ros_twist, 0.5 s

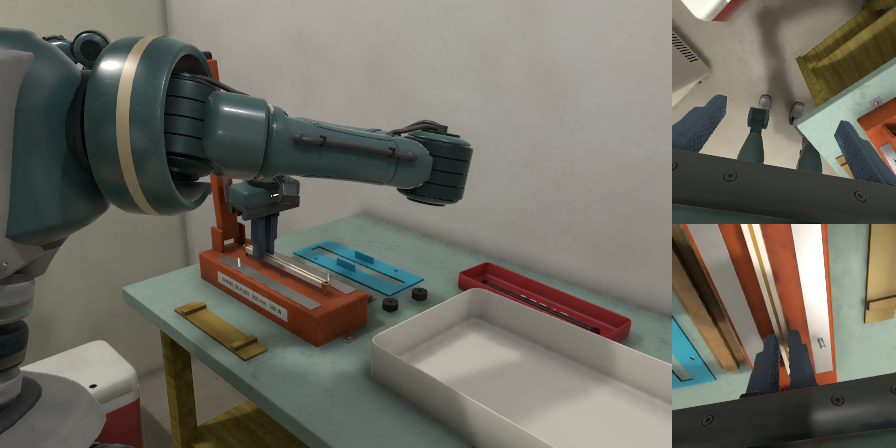R 370 -230 83, 6 8 -99, -77 64 1, 11. L 473 87 192, 0 0 -100, 0 -100 0, 110. Base. Camera -517 -463 462, 93 11 -34, 12 -99 0

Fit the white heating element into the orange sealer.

right_twist: {linear: {x: -0.001, y: 0.002, z: -0.018}, angular: {x: 0.00, y: 0.00, z: 0.00}}
right_gripper: {position: 0.007}
left_twist: {linear: {x: 0.000, y: 0.000, z: 0.000}, angular: {x: 0.00, y: 0.00, z: 0.00}}
left_gripper: {position: 0.110}
cmd_vel: {linear: {x: 0.000, y: 0.000}, angular: {z: 0.000}}
